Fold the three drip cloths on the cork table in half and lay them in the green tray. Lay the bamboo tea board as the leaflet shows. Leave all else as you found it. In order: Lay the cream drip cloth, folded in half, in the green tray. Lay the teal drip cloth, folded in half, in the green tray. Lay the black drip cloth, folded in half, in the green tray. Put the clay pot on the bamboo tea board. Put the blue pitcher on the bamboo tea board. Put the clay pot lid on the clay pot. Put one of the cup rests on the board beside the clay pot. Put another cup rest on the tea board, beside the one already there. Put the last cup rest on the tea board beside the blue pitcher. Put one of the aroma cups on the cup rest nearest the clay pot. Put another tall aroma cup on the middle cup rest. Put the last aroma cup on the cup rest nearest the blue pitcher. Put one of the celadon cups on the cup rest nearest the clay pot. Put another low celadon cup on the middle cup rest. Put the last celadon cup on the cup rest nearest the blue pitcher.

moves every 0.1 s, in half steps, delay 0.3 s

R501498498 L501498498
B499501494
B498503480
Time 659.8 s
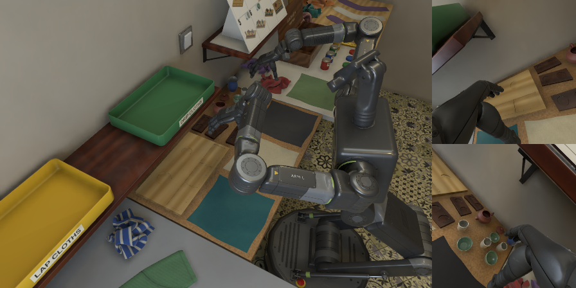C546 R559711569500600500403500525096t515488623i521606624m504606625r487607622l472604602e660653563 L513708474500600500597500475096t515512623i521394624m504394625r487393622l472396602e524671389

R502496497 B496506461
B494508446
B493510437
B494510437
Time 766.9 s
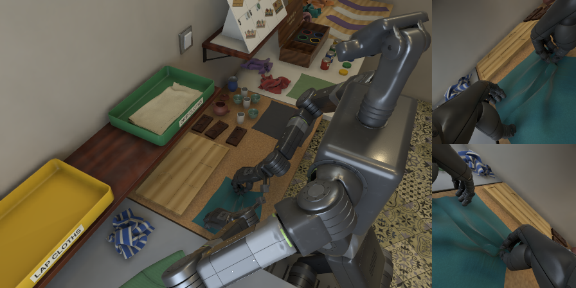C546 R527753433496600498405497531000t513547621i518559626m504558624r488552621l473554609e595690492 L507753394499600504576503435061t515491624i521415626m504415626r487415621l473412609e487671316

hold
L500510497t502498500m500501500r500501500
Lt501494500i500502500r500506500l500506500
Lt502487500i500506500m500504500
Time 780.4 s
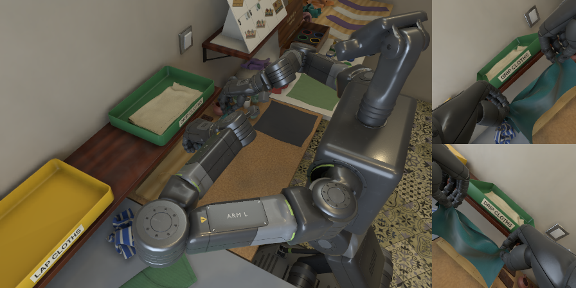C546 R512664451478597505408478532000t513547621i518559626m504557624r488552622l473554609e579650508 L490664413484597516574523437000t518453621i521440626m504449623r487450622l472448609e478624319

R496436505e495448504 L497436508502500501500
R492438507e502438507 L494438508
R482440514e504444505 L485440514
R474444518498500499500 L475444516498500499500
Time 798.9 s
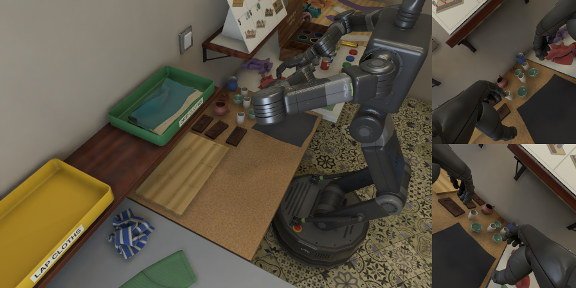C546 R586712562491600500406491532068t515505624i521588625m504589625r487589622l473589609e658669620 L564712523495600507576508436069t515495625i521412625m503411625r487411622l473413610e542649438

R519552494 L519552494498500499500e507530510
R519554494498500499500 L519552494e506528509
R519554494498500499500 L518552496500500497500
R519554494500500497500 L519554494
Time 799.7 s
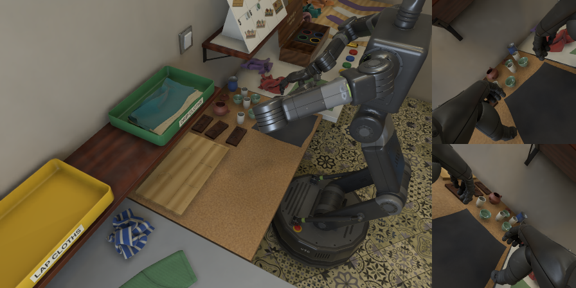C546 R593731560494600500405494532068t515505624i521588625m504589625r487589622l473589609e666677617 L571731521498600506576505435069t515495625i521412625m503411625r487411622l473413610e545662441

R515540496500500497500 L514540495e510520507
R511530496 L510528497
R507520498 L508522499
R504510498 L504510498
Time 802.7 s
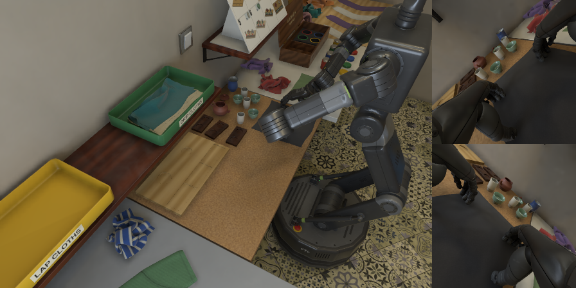C546 R597753557496600499405497532069t514504624i521588625m504589625r487589622l473589609e668685611 L574753519500600504576503435070t515496624i521412625m503411625r487411622l473413610e551673442

Rt502503500i500499500m500498500r500498500l499500500 Lt501496501i500501500m501502500r500502500l500498499
Rt502506500i499497500r500494500l500496500 Lt501492501i500503500r500506500l500502499
Rt502501500i500499500r500498500l500501500 Lt501485500i500506500m500503500
Rt502506500i500497500m500498499r500497500l500499499 L497510498500500503500t501481499i500508500m500504499
Rt502514500i500493500m500496499r500496500l499498499 Lt502478498i500508499m500505499r500503500l499501500
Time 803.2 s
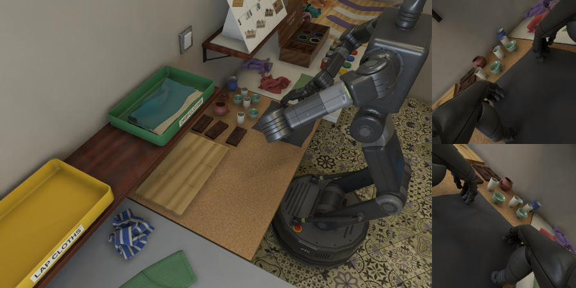C546 R597753557497600498405498532068t513504624i521588625m504588626r487588622l472588609e668685611 L574753519500600504576503435069t515496624i521412625m504412625r487412622l473413610e550673442

Rt503524498i499488499m500493499r500495500 Lt502478498i500508499m500506499r500504500l499503500
Rt503524498i500489499m500493500r500495500l500497499 Lt501483499m500505500r500506500l500505500
Rt502500500i500504500m500500501r500502500l500503499 Lt501490499m500504500r500507500l500507500
Rt501495501r500503500 Lt500495500m500503500r500506500l500506500
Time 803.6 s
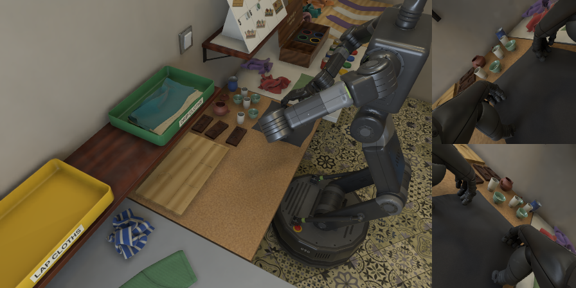C546 R597753557497600498405498532061t513507624i521582625m504585625r487583622l473583611e668685611 L575753519501600503576502435053t515487624i521422625m504417625r487417622l472416609e550673442

Rt501492501 Lt500496500r500504500
Rt501493501 Lt500497501i500499501m500501501r500503500l500502500
L496510499l500502500
Rt502495501i500498500m500498500r500498500l500499500 Lt500497500l500501500
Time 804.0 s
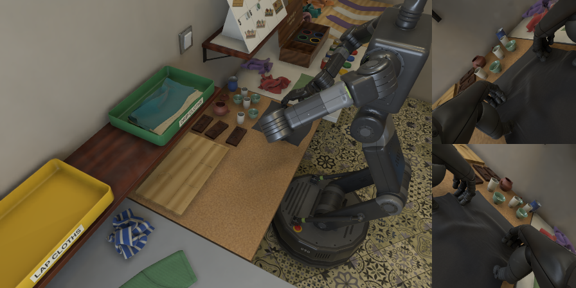C546 R597753557497600499405497532053t514514624i521582625m504583625r487583622l473585609e668685611 L575753519500600504576502435044t515483624i521425624m504422624r488425622l472423609e550673442

Lt500498500i500498500m500499500r500498500l500499500
Rl500499500 Lt500501500i500496500m500498500r500494500l500494500
Lt500503500i500495500m500497500r500492500l500492500
Lt500504500m500497500r500493500l500493500
hold
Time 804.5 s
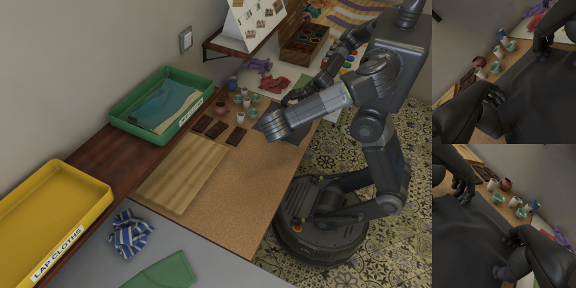C546 R596753557496600499405497532053t515513625i521581625m504582626r487582622l473584609e668685611 L575753519500600504576502435047t515484624i521423625m504422625r488426622l472424609e550673443

Lt500503501
Rt502495500 Lt500503501
Rt501499500i500498500m500498500r500498500l500498500 Lt500500501r500502500l500502500
Rt501504500i500497500r500494500l500494500 Lt500499500i500501500
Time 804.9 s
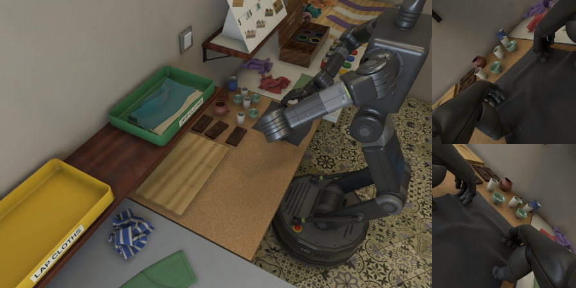C546 R596753557496600499405497532053t515513625i521581625m504581626r487582622l473584609e668685611 L574753520500600504576503435052t515486624i521419625m504419625r487418622l472416609e550673443

Rt500501500i500498500r500499500l500498500 Lt500494500i500503500m500502500r500506500l500506500
Rt501506500i500497500m500498500r500495500l500495500 Lt501489499i500506500m500503500
Rt501502500i500499500r501500500l500501500 Lt501483498i500508499m500505499r500504500
Rt501504500i500498500r500495500l500495500 Lt502478496i500510499m500507499r500503500l500503500
Rt501501500i500498500m500497500r500499500l500499500 Li500508499m500506499r500504500l500503500
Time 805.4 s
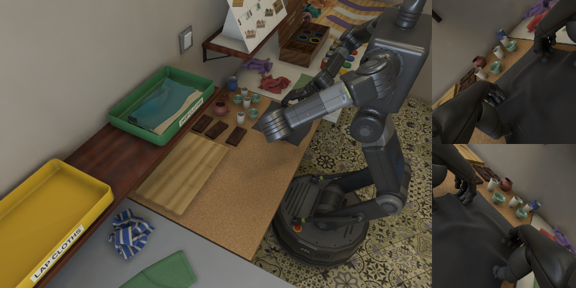C546 R597753557497600498405497532050t514514624i521579625m504580626r487579622l472580609e668685611 L574753519500600504576503435050t515485624i521421625m504420625r487422622l472421609e550673443

Rt501505500i500497500m500498500r500496500l500496500 Lt501487497i500506499m500505499r500505500l500505500
Rt502514498i500493499m500496499r500497500l500497500 Lt500498500m500504500r500506500l500506500
Rt502524496i500489498m500494498r500497500 Lt499505502i500501500m500502501r500505500l500506500
Rt502522496r500498500l500498500 Lt499507503i500499501r500504500
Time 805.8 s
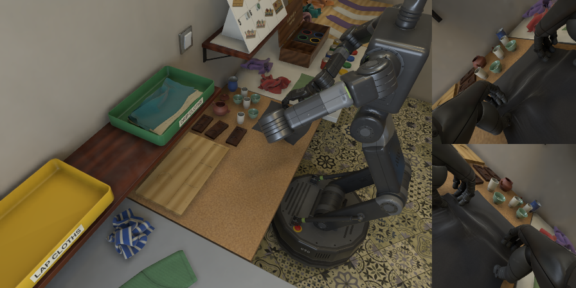C546 R597753557497600498405497532046t514515624i521576625m504577626r487575622l472577609e668685611 L574754519499600504576503435021t516465621i521431624m504427624r488427622l472425609e551674442

Rt502514498i500496500m500496500r500496500l500497500
Rt500501501m500497501r500495500l500495500 Lt499506502m500501501r500502500l501502500
Rt500495502r500495500l500494500 Lr500502500
Rm500499501r500496500 Lt499507502
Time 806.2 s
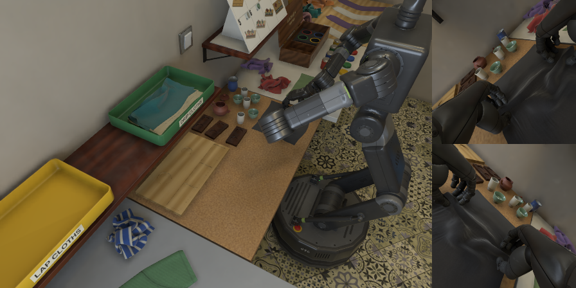C546 R597754557497600499405497532019t516534621i521566623m504571623r488572622l472574609e668685611 L574754520498600505576504435020t516466622i521433624m504429624r488433622l472431609e551674442

R503506500t499493502i500503501m500501501r500499500l501500500 Lt499508502i500498501m500500501r500499500l500498500
Rt499489502i500506501m500504501r500505500l500506500 Lt499511502i500496501m500498501r500494500l500494500
Rt499486502i500508501m500505501r500508500l500508500 Lt499513502i500495501m500496501r500491500l500491500
Rt499485503m500506501r500507500l500507500 Lt499514502i500494500
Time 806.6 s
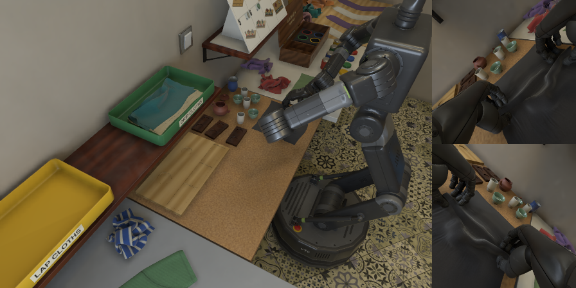C546 R596754557495600499405496532018t516534622i521566624m504568624r488566622l472567609e668685611 L574754520499600505576504435021t516467622i521432625m504430625r488435622l473433609e551674442

Rt499485503i500505501m500505501r500504500 Lt499515502i500495500m500496501
Rt499484503i501504501 Lt499516502i500496500m499496501
Rt499483502i500501500 Lt499517502i500499500
Rt499483502i500499500m500499500 Lt499518502m499496501
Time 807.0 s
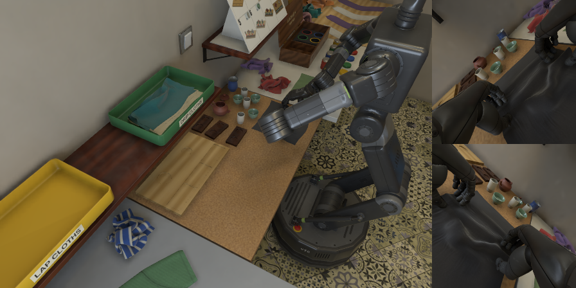C546 R596754557495600499405496532029t516529623i521573625m504573625r488573622l472576609e668685611 L574754520499600505576504435028t516471623i521427625m504428625r488426622l473424609e551674442

Rt499483501 Lt499518501i500501500m500497500
Rt500491501i500497500m500497500r500498500l500498500 Lt499510502i500503500m500501500r500502500l500502500
Lt500500501i500502500r500506500l500506500
Rt500493501 Lt500491499i500505499m501504499r500505500
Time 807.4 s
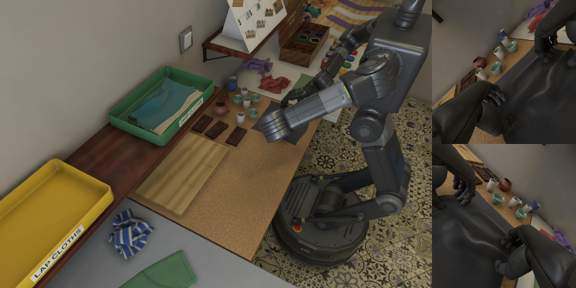C546 R596753557496600499405496532035t515524624i521574626m504575625r488574622l473576609e668685611 L574753520499600505576504435035t515475623i521425625m503426626r488426622l473424609e551673443

Lt501484496i500508498m501506498
Rt500491502 Lt501487497i500507499m500505499r500502500l500502500
Lt501493499i500502500r500502500l500502500
Rt500490502 Lt500502502r500503500l500503500
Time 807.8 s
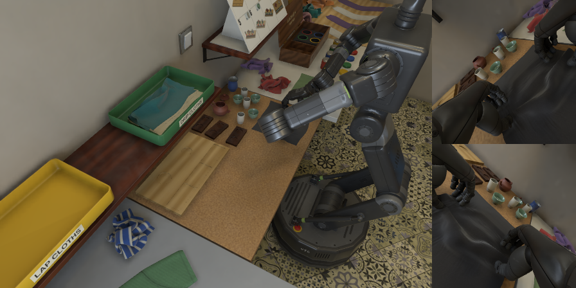C546 R596753557496600499405496532033t515524624i521572626m504572625r488572622l472575609e668685611 L574754519500600504576503435029t515473623i521430625m504428625r488431622l473429609e551673442

Rt500489502 L500506497500500500500t500505502m500500501r500503500l500503500
Lt500506502r500503500l500503500e498498503
Rt500488501 Li500497501m500500501
Lt499507502
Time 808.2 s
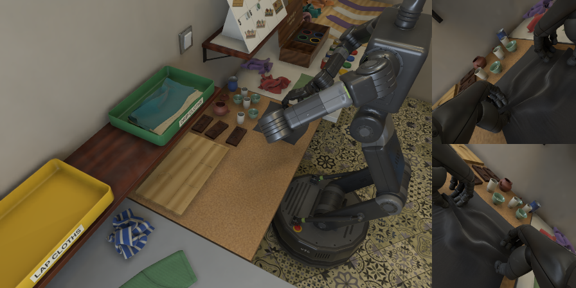C546 R596753557496600499405496532033t515524624i521572626m504572625r488572622l472574609e668685611 L574754519499600505576504435015t516463622i521435624m504432624r488433622l473432609e551674442

Lr500501500l500501500
Rt500487501 Lt499507502
Lr500501500
Rt500486501i500501500m500501500r500502500l500501500 Lt499507502m500499501
R506510499t500485501e497500500
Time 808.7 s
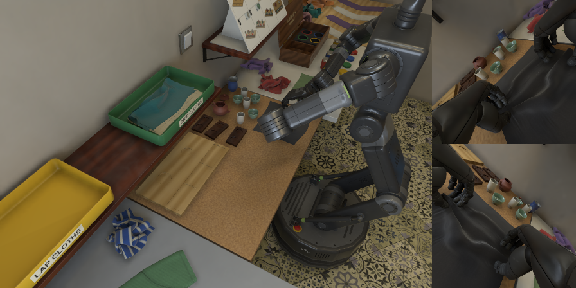C546 R596753557496600499405496532034t515523624i521572626m504572625r488572622l472574609e668685611 L574754520499600505576504435016t516464622i521434624m504433624r488437622l473435609e550673443

R503510500502500501500t500482500i500504500m500503500r500504500l500504500
R502508501t500482500m500503500l500503500 Lt499507502l500501500
R502508501t500482500i500504500m500504500r500503500l500504500
R502506501t500484500m500503500r500503500l500503500
R500506500500500503500t500485499i500504500m500505500r500504500l500505500
R499506502
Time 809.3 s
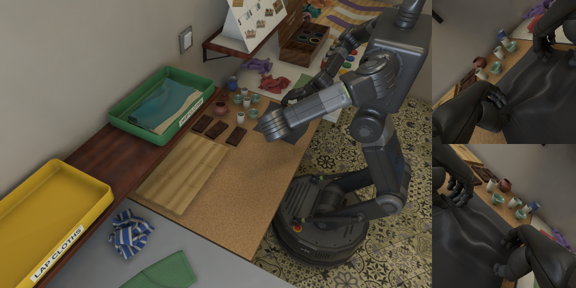C546 R595753557495600499405496532043t515517624i521575626m504575625r488576622l472578609e667685611 L574754520499600505576504435016t516465622i521434625m504434624r488437622l472435609e550673443

R499504502t500492499
Rt500495500r500501500
Rt500498500
Rt500501500
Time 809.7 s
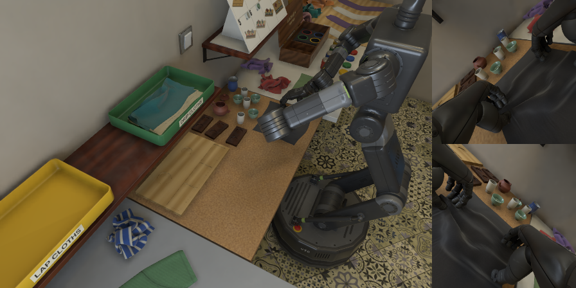C546 R595753558494600499405495532058t515506624i521579626m504580626r488580622l472583609e667685611 L574754520499600505576504435016t516465622i521433625m504434624r488437622l472436609e550673443

Rt500503500
Rt500504500
Rt500505500
R500506500501500498500t500507501
R500508500500500497500t500508501
R499508502498500496500t500509501
R498510503498500496500t501510500
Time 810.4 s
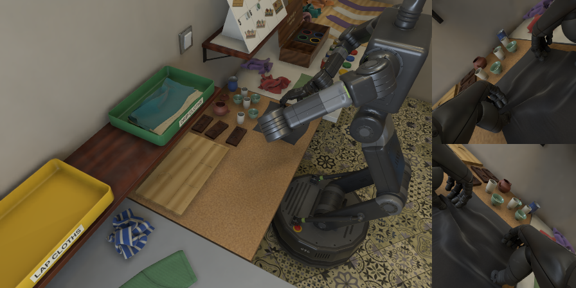C546 R595753558494600499405495532060t515506624i521580626m504581626r487581622l472583609e667685611 L574754520499600505576504435016t516465622i521433625m504434624r488437622l472436609e550673443

R498510503t501505500i500498500m500499500r500499500l500499500
Rt501514499i500493499m500496499r500494500l500494500
Rt502523497i500488498m500494499l500493500
Rt502528496i500487498m500492499r500494500l500494500
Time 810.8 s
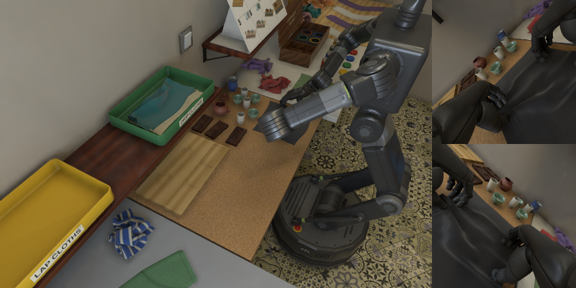C546 R595753557498600497405499532057t514508625i521580626m504581625r487581622l472583609e666684612 L574754520498600505576505435017t516465622i521433625m504433624r488437622l472436609e550673443

Rt502522497m500493499r500494500l500495500
R498508503502502501500t501509499m500494500r500492500l500493500
Rt500498501l500493500
Rt499493502i500504501m500500501r500499500l500499500 Lt499507502r500499500l500498500
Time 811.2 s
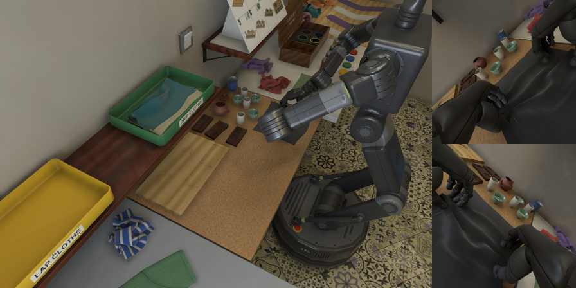C546 R595754557498600497405499532036t515521623i521569624m504575624r488575622l472576609e666684612 L574754520498600505576505435017t516465622i521433625m504433624r488437622l472436609e550673443

Rt499490502i500508501m500503501r500506500l500506500 Li500501501m500500501r500496500l500496500
Rt499487502i500510501m500505501r500509500l500509500 Lt500503501i501500500r500500499l500499500
Rt499489502i500507501m500503501r500505500l500504500 Lt500497499i500503499m500501500r500501500l500501500
R504506501t499488502r500501500 Lt501490497i500506498m500503499r500503500l500503500
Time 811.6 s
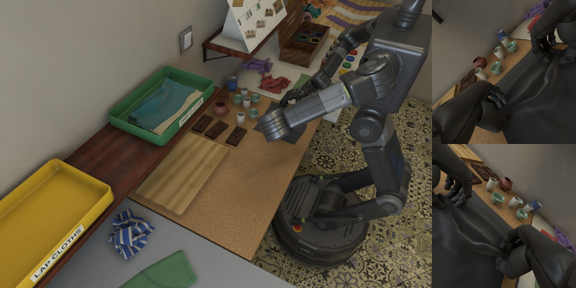C546 R594754558497600498405498532022t516531622i521565624m504571624r488568622l472569610e666685611 L574754520499600505576504435017t516465622i521433625m504434624r488437622l472435609e550673443

Rt499494502i500499501m500498501r500497500l500497500 Lt501486496i499508498m500504499
Rt500501501i500498500m500500501r500495500l500495500 Lt502483494i500509498m500506499
Rt501512498i500493499m500498500 L504506495497500498500t502484493i500509497m500506499r500501500l500501500
Rt502525492i500486497m500493498r500496500l501496500 Lt501488495r500502500l500502500
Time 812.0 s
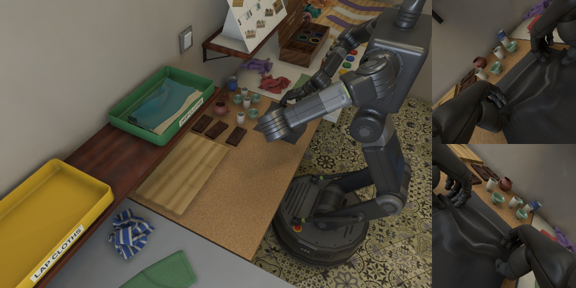C546 R594754558497600498405498532032t516526623i521574625m504573624r487575622l472576610e666685611 L574754520499600505576504435013t516463622i521436624m504434624r488437622l472435609e550673443

Rt503532487i499483495m500490497r500497500 L502504497t501489496i499508498m500504500
Ri499486496m500490498r500496500l500497500 Lt501491496r500502500l500502500
Rt501510496i500493498m500493499r500496500l500496500 Lt500493497i500508499r500502500l500502500
Rt501504500i500494499m500496500r500496500l500496500 Lt500496499i500507499r500502500l500502500
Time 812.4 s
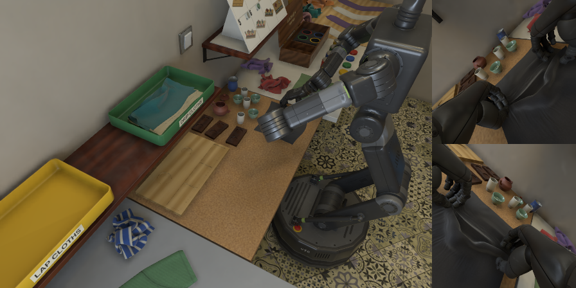C546 R594754558497600498405498532018t516536621i521566624m504572624r488570622l472571610e666685611 L574754519499600504575504435000t517454620i521439623m504439623r488438622l472436609e550673443

Rt500499502i500496500m500498501r500496500l500496500 Lt500499500i500504499m500501500r500502500
Rt499495503i500498500r500496500l500496500 Lt499502501i500503500m500500501r500502500l500502500
Rt499492504i500499500m500499501 Lt499504502i500501500m500499501
Rt499491504i500501501r500498500l500498500 Lt499505502
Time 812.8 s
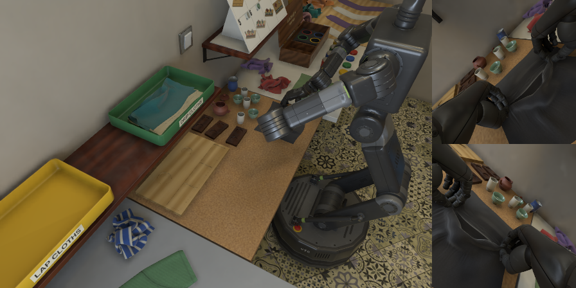C546 R595754558497600498405498532000t517549617i521561623m504564623r488565622l472567610e666685611 L574754520499600504576504435000t516454621i521439624m504441624r488441622l472439609e550673443

Rt499492503i500503501m500501501 Lt499505502r500501500
Rt499494502r500499500l500499500 Lt500504501i500500501l500501500
Rr500499500l500499500 Lt500505502
Rt500495502 Li500499500
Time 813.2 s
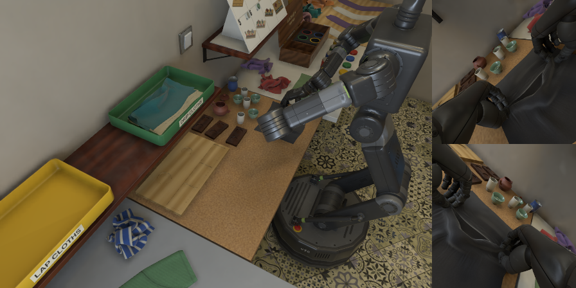C546 R594754558497600498405498532005t516541621i521560624m505564624r488561622l472563610e666685611 L574754520499600505576504435002t516457622i521440625m504441624r488443622l472441609e550673443

Lr500501500
Li500499500
Rt500501500i500499500m500499501 Li500501501r499500500
Rt501507498i500495499m500497500 Lt499506502m500501501r500498500l500498500
Rt501509497i500494499m500496500 Lt499507501i500502500r500497500l500497500
Rt501511495i500494498m500496499r500499500l500499500 Lt500505501i500502500r500498500l500498500
Rt502517491i500490496m500493498r500498500l500498500 Lt500501500r500503500l500503500
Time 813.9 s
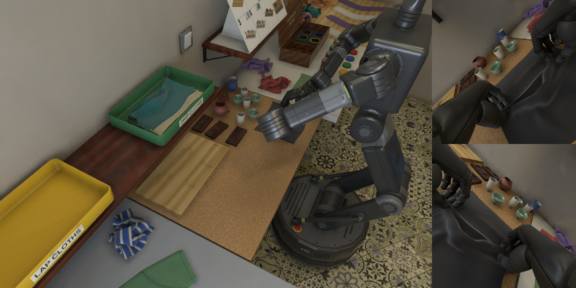C546 R594754558497600498405498533008t516540622i521562624m505564624r488560622l472562610e666685611 L574754519499600504576504435004t516459623i521439625m504440625r487444622l472442609e550673443

Rt502516493i500490497 Lt500494499i500504499m500501500
Rt502515493 Lt501489497i500506498m500502499
Rt502518491i499488496m500493498 Lt501487495i500508497m500503498
Rt503522488i499485494m500492497r500499500l500499500 L504508495t502484493i499511496m500504498r500501500l500501500
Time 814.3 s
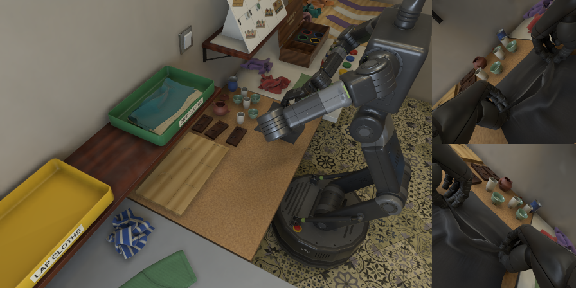C546 R594754558497600498405498532000t516545620i521559624m505562624r488559622l472561610e666685611 L574754520499600505576504435005t515461623i521441625m504441625r487442622l472440609e550673443

Lt502482492i499512495m500505498
Rt503523488i499484494m500491498r500499500 Lt504473486i499518493m500507498
Rm500491497r500499500l501499500 Lt504472484m500507497
Rt503523487r500498500 Li499519492
Ri499483493m500490497l500498500 Lt504473484m501507497r500501500l500501500
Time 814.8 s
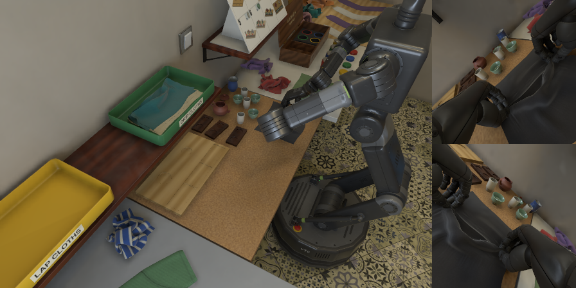C546 R594754558497600498405498532000t516547621i521559624m504561624r488557622l472559610e666685611 L574754520499600505576504435000t515456622i521441625m504443624r487446622l472444609e550673443

Rt503523487 Li499520492
hold
Ri499482493 Lt504473485
Rt503524487r500499500
